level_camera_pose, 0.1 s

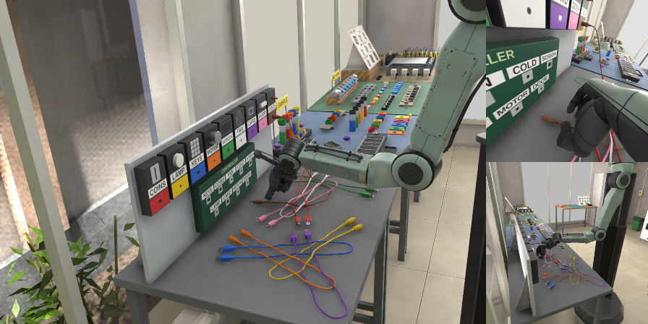R 36 664 1375, -40 91 13, 31 0 95, 10, tips 22 36 129, 23 77 131, 8 52 89, -13 49 79. Base. Camera 1550, -3 36 93, 100 8 0
R509666594460591513531500595010t500500500i500500500m500500500r500500500 B500500500

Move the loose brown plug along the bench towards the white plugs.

R508668594460591513530500595010t500499500r500500499
